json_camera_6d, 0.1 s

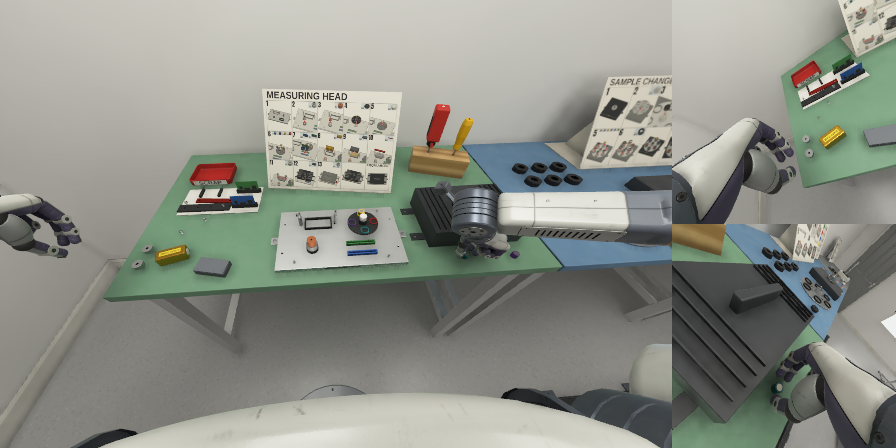R 341 72 580, 0 65 76, 95 -25 21, 26, tips 16 26 124, 24 67 126, 6 68 125, -10 40 66, -21 39 60. L -481 37 394, -1 65 76, 28 73 -63, 12, tips 15 -33 124, 24 -61 126, 6 -61 125, -10 -40 66, -22 -39 60. Base. Head -5 49. Camera 510, 0 -66 -76
{"right": {"position": [0.341, 0.072, 0.580], "rotation": [-0.326, -0.715, 0.619, 0.945, -0.246, 0.214], "gripper": 0.026, "thumb": [0.016, 0.026, 0.124], "index": [0.024, 0.067, 0.126], "middle": [0.006, 0.068, 0.125], "ring": [-0.010, 0.040, 0.066], "little": [-0.021, 0.039, 0.060]}, "left": {"position": [-0.481, 0.037, 0.394], "rotation": [0.959, -0.210, 0.189, 0.283, 0.727, -0.626], "gripper": 0.012, "thumb": [0.015, -0.033, 0.124], "index": [0.024, -0.061, 0.126], "middle": [0.006, -0.061, 0.125], "ring": [-0.010, -0.040, 0.066], "little": [-0.022, -0.039, 0.060]}, "base": [0.000, 0.000, 0.000], "head": [-0.080, 0.856]}

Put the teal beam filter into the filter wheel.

{"right": {"position": [0.341, 0.076, 0.584], "rotation": [-0.325, -0.716, 0.618, 0.946, -0.245, 0.214], "gripper": 0.026, "thumb": [0.015, 0.026, 0.124], "index": [0.024, 0.067, 0.126], "middle": [0.006, 0.068, 0.125], "ring": [-0.010, 0.040, 0.066], "little": [-0.021, 0.040, 0.060]}, "left": {"position": [-0.481, 0.037, 0.393], "rotation": [0.959, -0.210, 0.189, 0.283, 0.727, -0.626], "gripper": 0.013, "thumb": [0.015, -0.033, 0.124], "index": [0.024, -0.061, 0.125], "middle": [0.006, -0.061, 0.125], "ring": [-0.010, -0.040, 0.066], "little": [-0.021, -0.039, 0.060]}, "base": [0.000, 0.000, 0.000], "head": [-0.080, 0.856]}
